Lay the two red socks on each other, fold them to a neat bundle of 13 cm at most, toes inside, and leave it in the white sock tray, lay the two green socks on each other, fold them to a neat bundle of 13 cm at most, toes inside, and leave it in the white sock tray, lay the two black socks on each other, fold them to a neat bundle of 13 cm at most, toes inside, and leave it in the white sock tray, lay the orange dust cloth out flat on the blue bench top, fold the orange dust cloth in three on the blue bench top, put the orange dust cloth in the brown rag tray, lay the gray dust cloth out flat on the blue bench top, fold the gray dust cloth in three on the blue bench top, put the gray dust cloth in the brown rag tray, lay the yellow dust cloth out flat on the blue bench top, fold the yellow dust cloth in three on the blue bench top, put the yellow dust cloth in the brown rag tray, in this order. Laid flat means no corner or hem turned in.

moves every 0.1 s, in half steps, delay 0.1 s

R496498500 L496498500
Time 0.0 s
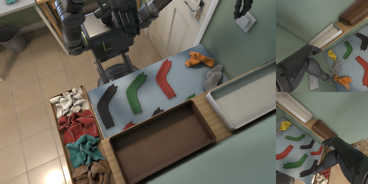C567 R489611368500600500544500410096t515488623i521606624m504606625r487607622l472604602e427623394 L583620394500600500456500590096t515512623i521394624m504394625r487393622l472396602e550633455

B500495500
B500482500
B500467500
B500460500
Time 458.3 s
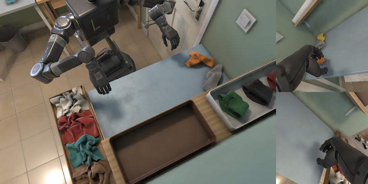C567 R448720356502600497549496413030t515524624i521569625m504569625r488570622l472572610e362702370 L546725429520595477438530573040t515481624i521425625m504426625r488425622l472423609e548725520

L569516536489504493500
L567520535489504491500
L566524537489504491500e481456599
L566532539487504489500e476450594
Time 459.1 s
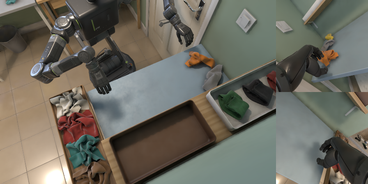C567 R448720356502600497549496413030t515524624i521569625m504569625r488570622l472572610e362702370 L573737443530587461447549569040t515481624i521425625m504426625r488425622l472423609e541711556

L524524519493502493500
L511512511494502495500
hold
hold
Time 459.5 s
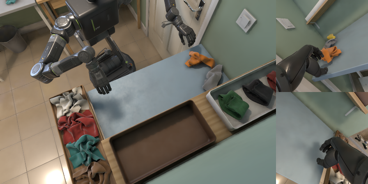C567 R449720356502600497549496413030t515524624i521569625m504569625r488570622l472572610e362702370 L578741446533584456450555567040t515481624i521425625m504426625r488425622l472423609e539704561

hold
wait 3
L498496498
hold
hold
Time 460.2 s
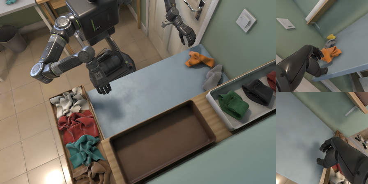C567 R448720356502600497549496413030t515524624i521569625m504569625r488570622l472572610e362702370 L578741445533584456450555567040t515481624i521425625m504426625r488425622l472423609e539704561

hold
L496500500501504492500t500502500i500498500m500498500r500498500l500498500
L494502499502508484500
L494506499503514474500
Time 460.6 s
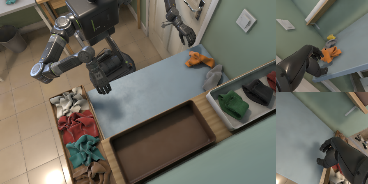C567 R448720356502600497549496413030t515524624i521569625m504569625r488570622l472572610e362702370 L578741445536582456455557569042t515482624i521424625m504425625r488424622l472422609e539705561

L494508499503516468500
L494510499503518468500
L494510499503518470500
L496508500501518472500
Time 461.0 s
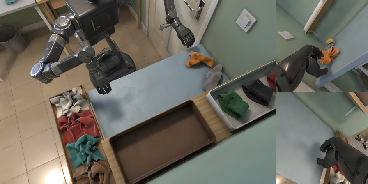C567 R448720356502600497549496413030t515524624i521569625m504569625r488570622l472572610e362702370 L577743445547575453476562574044t515483624i521424625m504424625r488424621l472422609e539704562

L498508498501516476500
L498508498500514480500
L498508496500512482500
L498508496500510486500
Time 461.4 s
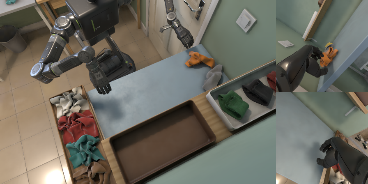C567 R448720356502600497549496413030t515524624i521569625m504569625r488570622l472572610e362702370 L578745444552568448491564576044t515483624i521424625m504424625r488424621l472422609e539705562

L502506496499508490500
L503506494499504494500
L503506492
L505506488500500498500
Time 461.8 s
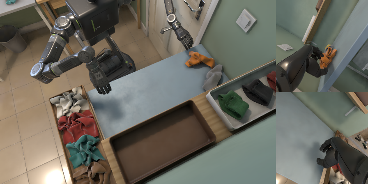C567 R448720356502600497549496413030t515524624i521569625m504569625r488570622l472572610e362702370 L578747443554564446499565576044t515483624i521424625m504424625r488424621l472422609e538709562

L508506485
L510504483
L512504483
L510502485
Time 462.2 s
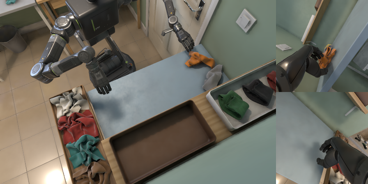C567 R448720356502600497549496413030t515524624i521569625m504569625r488570622l472572610e362702370 L581748439554564446499565576044t515483624i521424625m504424625r488424621l472422609e539716559

L507502487
L507500487
L507498489
L507498491
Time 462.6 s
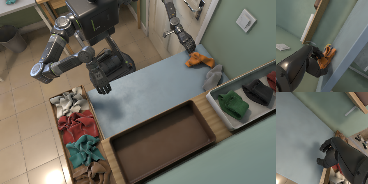C567 R448720356502600497549496413030t515524624i521569625m504569625r488570622l472572610e362702370 L583749437554564446499565576044t515483624i521424625m504424625r488424621l472422609e540719556

L505498490
L503498492
L502498496
hold
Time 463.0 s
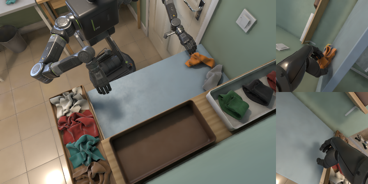C567 R448720356502600497549496413030t515524624i521569625m504569625r488570622l472572610e362702370 L584749435554564446499565576044t515483624i521424625m504424625r488424621l472422609e540719555

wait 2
L498496500i500487500m500489501r500488501l503500501
Li500490501m500488502r501488501l502489498
Li501487500m500487501r500488500l501489498
Li501487499m500487500r499488499l498489498
